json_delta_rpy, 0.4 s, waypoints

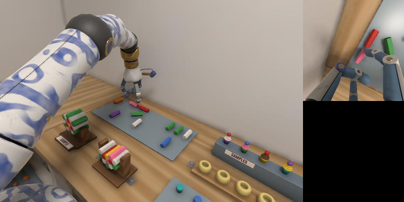R 707 152 875, 17 -5 -98, -96 23 -18, 58, tips 0 28 102, 36 21 146, -36 20 147. Base. Camera 81 -240 1252, 79 39 -48, 47 -88 7

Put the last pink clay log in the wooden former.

{"arm": {"position": {"x": -3.4, "y": -0.5, "z": -16.0}, "thumb": {"thumb_x": 0.0, "thumb_y": 0.5, "thumb_z": -0.4}, "index": {"index_x": 0.0, "index_y": 0.1, "index_z": -0.1}, "middle": {"middle_x": 0.0, "middle_y": 0.7, "middle_z": 0.0}}, "base": {"forward": 0.0, "left": -0.2, "turn_left": 0.0}}
